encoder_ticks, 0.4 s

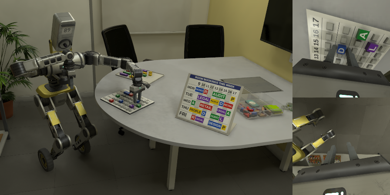R joints 115 36 -86 117 -63 97 8, 329 -98 172, 0 0 -100, 97 -25 0, 35. L joints 82 43 -75 72 -99 97 32, 543 294 25, 1 0 -100, 8 -100 0, 33. Torso joints 224. Base. Camera 1829 -867 896, -64 63 -44, 68 73 4
3355,2453,1073,3376,1327,3152,2137,35,2983,2534,1192,2868,924,3151,2417,33,224,0,0,2048

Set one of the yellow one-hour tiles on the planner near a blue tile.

3355,2453,1073,3376,1327,3152,2137,35,2992,2534,1196,2864,932,3165,2414,38,224,0,0,2048
